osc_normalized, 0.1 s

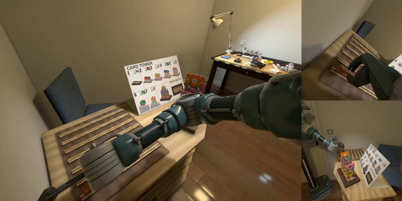R 497 -121 80, 0 0 -100, 87 -49 0, 15, tips 15 32 124, 23 61 126, 6 62 125, -10 40 66, -21 39 60. Base. Camera 253 30 544, 29 -78 -56, -93 -36 2

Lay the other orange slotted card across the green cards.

[0.003, -0.002, -0.040, 0.000, 0.000, 0.000, 0.90, 0.000, 0.000, 0.000, -0.004, -0.012, -0.005, 0.000, 0.000, 0.000, 0.000, 0.000, 0.000, 0.000, 0.000, 0.000, 0.000, 0.000, 0.000]
